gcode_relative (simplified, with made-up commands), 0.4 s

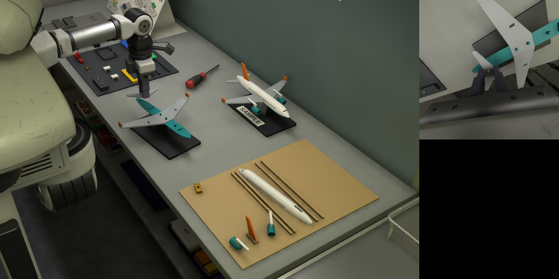R 601 419 120, -1 -1 -100, -12 -99 1, 21. Base. Camera 110 -750 907, 42 67 -61, 85 -52 0

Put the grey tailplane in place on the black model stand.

G91 G1 X-0.5 Y24.3 Z-16.5 A0.0 B0.3 C12.7 S0.0
